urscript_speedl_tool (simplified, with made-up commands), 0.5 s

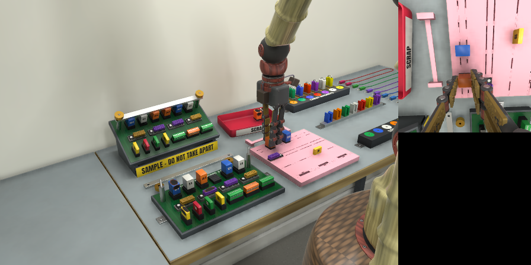R 193 535 982, 0 100 -1, 51 -1 -86, 26. Base. Camera 589, -3 46 89, 100 6 0

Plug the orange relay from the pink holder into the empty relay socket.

speedl(in_tool([0.000, 0.001, -0.030, 0.00, 0.00, 0.00]), a=5)
rq_move(224)
set_base([0.000, 0.000, 0.000])
